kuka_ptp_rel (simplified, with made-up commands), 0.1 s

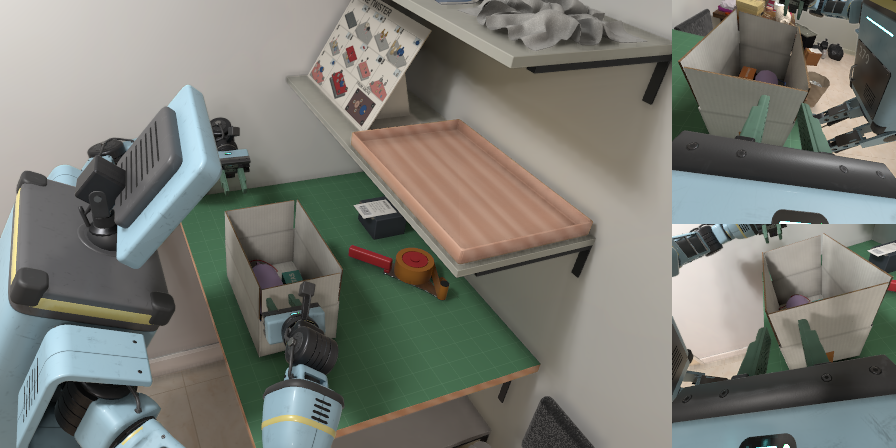R joints 90 59 -54 125 -58 43 -37, 426 -85 1053, 5 95 -31, 100 -6 -1, 36. L joints 80 78 -41 89 -27 89 -79, 447 365 1054, -5 -95 -31, -100 5 1, 36. Torso joints 378. Base. Camera 146 -892 1861, 35 74 -58, 92 -39 7

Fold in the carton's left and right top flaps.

R: PTP_REL {A1 -1.18, A2 -0.68, A3 2.46, A4 0.31, A5 -1.44, A6 1.07, A7 1.05}
L: PTP_REL {A1 -1.28, A2 -0.60, A3 2.90, A4 0.13, A5 -0.70, A6 0.52, A7 1.30}
SET_torso({t1 -3.8})
